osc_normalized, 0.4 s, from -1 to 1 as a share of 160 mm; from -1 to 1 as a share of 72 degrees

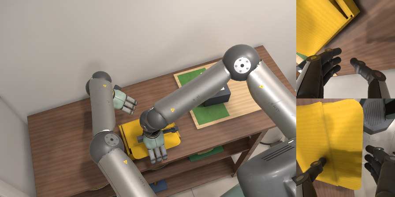R 461 86 127, 1 1 -100, -97 24 -1, 90, tips 0 -55 144, 23 53 146, 0 52 147, -23 53 146. L 690 73 98, -11 -42 -90, 84 45 -31, 20, tips 0 20 145, 23 -18 147, 0 -18 147, -23 -18 147. Base. Camera 70 283 1226, 46 -23 -86, -54 -84 -6

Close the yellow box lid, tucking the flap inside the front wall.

[0.162, -0.035, 0.258, 0.000, 0.000, 0.000, -0.42, 0.000, -0.003, 0.006, 0.000, 0.000, 0.000, 0.000, 0.000, 0.000, 0.000, 0.000, 0.000, 0.000, 0.000, 0.000, 0.000, 0.000, 0.000, 0.68, 0.000, 0.000, 0.000, 0.000, 0.000, 0.000, 0.000, 0.000, 0.000, 0.000, 0.000, 0.000, 0.000, 0.000, 0.000]
